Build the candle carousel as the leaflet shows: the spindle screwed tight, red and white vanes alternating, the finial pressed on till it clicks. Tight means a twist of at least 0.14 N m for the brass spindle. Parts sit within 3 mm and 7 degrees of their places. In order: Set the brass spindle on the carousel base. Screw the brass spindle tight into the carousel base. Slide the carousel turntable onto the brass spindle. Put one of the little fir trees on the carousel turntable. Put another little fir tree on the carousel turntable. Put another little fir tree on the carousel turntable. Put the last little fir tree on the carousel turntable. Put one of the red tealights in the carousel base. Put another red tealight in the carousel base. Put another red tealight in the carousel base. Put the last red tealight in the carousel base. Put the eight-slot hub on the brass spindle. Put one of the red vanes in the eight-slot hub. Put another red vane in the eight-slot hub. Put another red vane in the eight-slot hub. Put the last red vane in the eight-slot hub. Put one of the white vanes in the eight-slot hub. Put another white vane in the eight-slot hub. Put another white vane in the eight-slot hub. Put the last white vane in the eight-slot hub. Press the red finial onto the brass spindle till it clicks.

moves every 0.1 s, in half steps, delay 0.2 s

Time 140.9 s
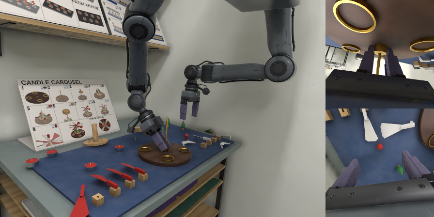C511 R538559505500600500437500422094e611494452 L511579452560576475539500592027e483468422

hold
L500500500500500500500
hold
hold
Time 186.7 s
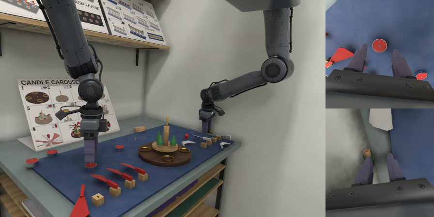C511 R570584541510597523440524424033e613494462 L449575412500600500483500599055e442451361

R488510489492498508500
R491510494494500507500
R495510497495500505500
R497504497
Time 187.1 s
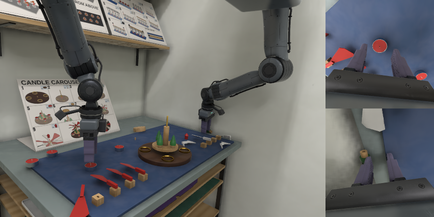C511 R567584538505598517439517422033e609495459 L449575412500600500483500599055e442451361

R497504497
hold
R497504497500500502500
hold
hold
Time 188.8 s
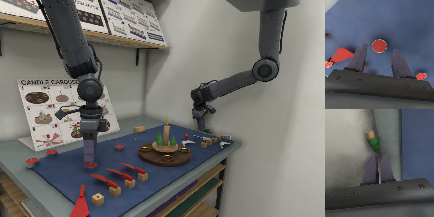C511 R565583551523592532443539427011e609494478 L449575412500600500483500599055e442451361

hold
R503502503
R505506505
R504508507
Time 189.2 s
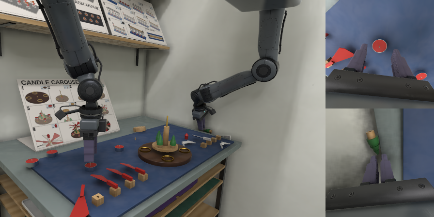C511 R565584552523592532443539427011e609494478 L449575412500600500483500599055e442451361

R503508505
R503506503
R501506502
R501506502
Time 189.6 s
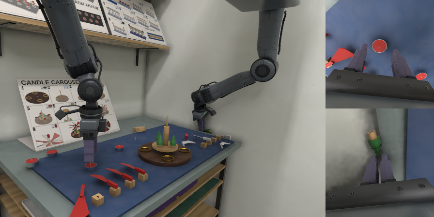C511 R566586553523592532443539427011e608494478 L449575412500600500483500599055e442451361

R500504502
hold
hold
R501502502
R501504502502500500497
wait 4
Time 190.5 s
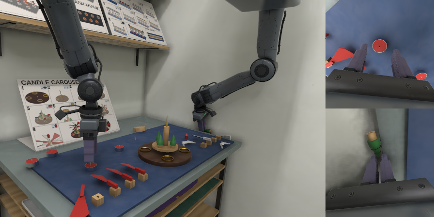C511 R566587553523592532443539428011e607494478 L449575412500600500483500599055e442451361

R501502502500500500497
hold
hold
hold
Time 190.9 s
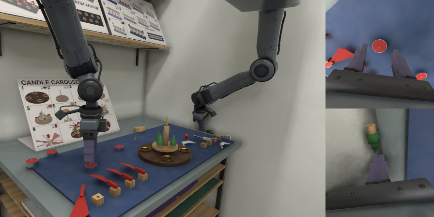C511 R566587553523592532443539428000e607494479 L449575412500600500483500599055e442451361

R499496498
R497492495
R495488495
R494486492
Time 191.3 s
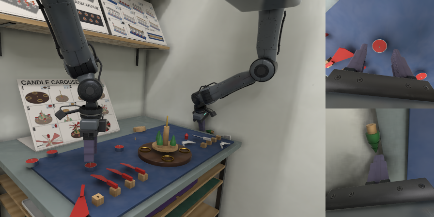C511 R566587553523592532443539428000e607494478 L449575412500600500483500599055e442451361

R491488487
R490490483
R488492483
R488496483
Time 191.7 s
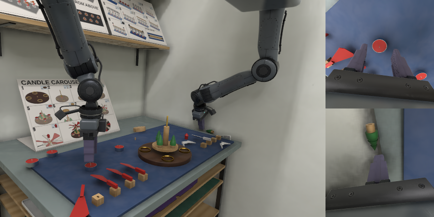C511 R564584551523592532443539428000e609494478 L449575412500600500483500599055e442451361

R489498487
R492498490
hold
hold
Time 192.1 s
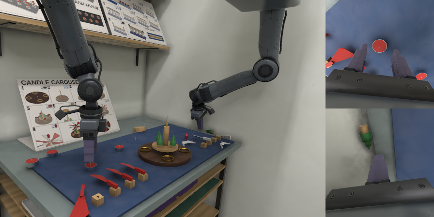C511 R562583548523592532443539428000e609494477 L449575412500600500483500599055e442451361

hold
R508500502
R517500504502500499500
R529500507
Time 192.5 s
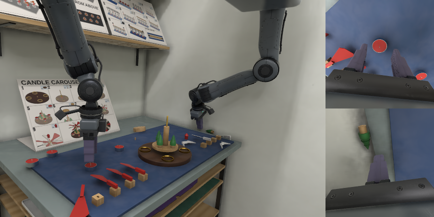C511 R562583547523592532443539428000e609494477 L449575412500600500483500599055e442451361

R533500510
R530504511
R522508511
R515512508
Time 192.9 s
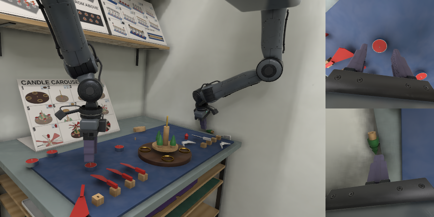C511 R568583549524591533444540428000e613493476 L449575412500600500483500599055e442451361

R505514505
R499514504
R498512501
R497510503
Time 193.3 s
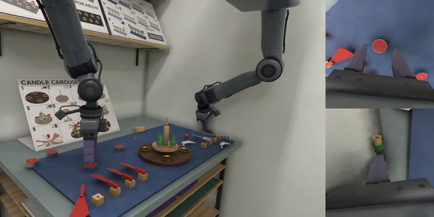C511 R570585551524591533444540428000e613493476 L449575412500600500483500599055e442451361

R497508503
hold
R498500500
R496492499
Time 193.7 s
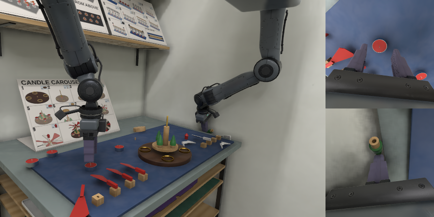C511 R570587551524591533443540428000e611494477 L449575412500600500483500599055e442451361

R495484497
R495480495
R496478491
R497478489
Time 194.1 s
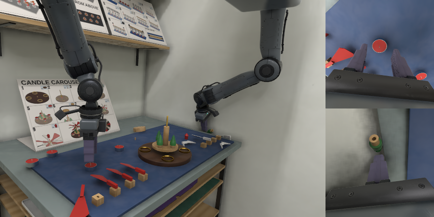C511 R569585551523591533444540428000e611494477 L449575412500600500483500599055e442451361

R497482489
hold
hold
hold
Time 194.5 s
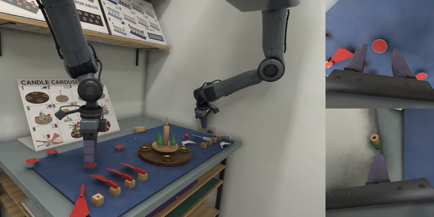C511 R568581549523591533444540428000e614493476 L449575412500600500483500599055e442451361

hold
R504498493501498488520
R509498488504496476500
R512498486504496468500
R512498482504496466500
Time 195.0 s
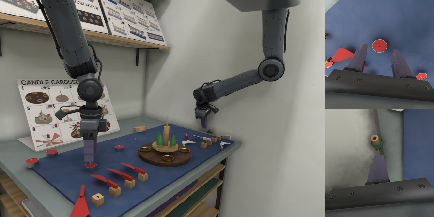C511 R568581548527590533446543428000e614493478 L449575412500600500483500599055e442451361

R512498482504496466500
R515498481503496464500
R514496483505494464500
R512496484504494466500
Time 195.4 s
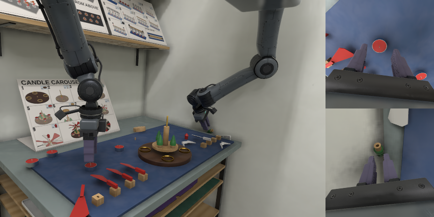C511 R571580544547580537461557428020e611490491 L449575412500600500483500599055e442451361

R514496485502496467500
R513498489503498470500
R515504496503498480500
R514508501500498492500
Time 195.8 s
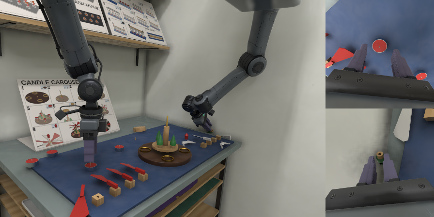C511 R574580541564564542480567428020e601489498 L449575412500600500483500599055e442451361

R512506503
R504504501
hold
R500500500
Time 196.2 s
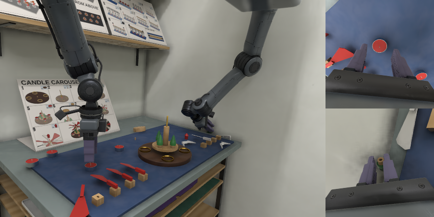C511 R577581541570557543488569429020e598489498 L449575412500600500483500599055e442451361

hold
R503504503
R509508506
R511510507
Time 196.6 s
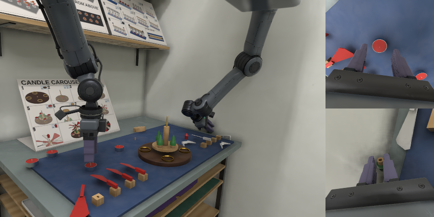C511 R577581541570557543487569429020e598489498 L449575412500600500483500599055e442451361

R509508506
R505506505
R505506505
hold
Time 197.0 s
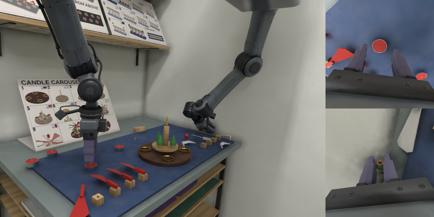C511 R579583542570557543487569429020e598490497 L449575412500600500483500599055e442451361

hold
R502500500500500500480
hold
hold
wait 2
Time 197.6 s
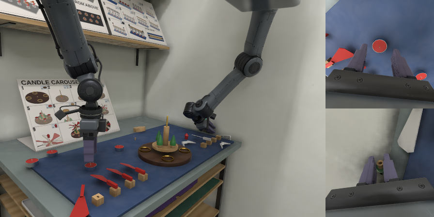C511 R580583543570557543487569429020e598490497 L449575412500600500483500599055e442451361

hold
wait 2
R499490498
R493482494500502502500
R473480491496506509500
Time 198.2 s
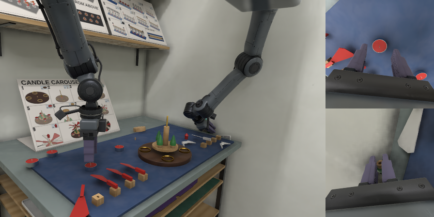C511 R580583543570557543487569429015e598490497 L449575412500600500483500599055e442451361

R453482489490510516500
R436482485485510521500
R430484485482506522500
R436488491477484519500
